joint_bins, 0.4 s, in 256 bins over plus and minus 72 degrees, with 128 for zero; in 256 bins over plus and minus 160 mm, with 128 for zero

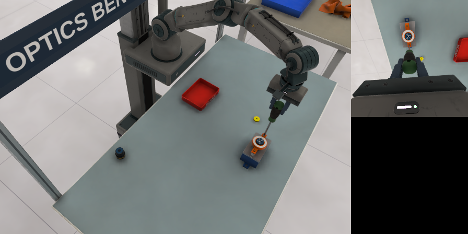R joints 3 52 -38 44 30 91 -117, 690 -190 265, 0 2 -100, -100 3 0, 31. Torso joints 536. Base. Camera 733 -903 1013, -33 50 -80, 81 58 2

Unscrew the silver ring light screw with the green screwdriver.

127 128 124 127 131 130 143 50 129 128 128 128
